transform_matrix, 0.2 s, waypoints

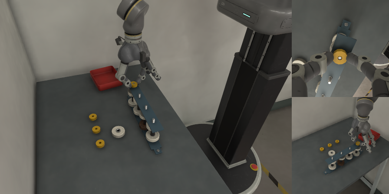R 506 -41 121, 0 0 -100, -96 -29 0, 22, tips 0 -25 175, 30 99 175, 0 21 177, -30 101 174. Base. Camera 725 641 629, -29 -72 -63, -94 35 2
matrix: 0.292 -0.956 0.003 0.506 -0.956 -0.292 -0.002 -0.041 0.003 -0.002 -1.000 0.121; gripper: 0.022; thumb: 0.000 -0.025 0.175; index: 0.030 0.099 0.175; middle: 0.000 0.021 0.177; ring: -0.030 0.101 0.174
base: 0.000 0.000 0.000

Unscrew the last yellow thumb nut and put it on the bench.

matrix: 0.289 -0.957 0.004 0.506 -0.957 -0.289 -0.001 -0.041 0.003 -0.004 -1.000 0.123; thumb: 0.000 -0.026 0.175; ring: -0.030 0.102 0.174
base: 0.000 0.000 0.001
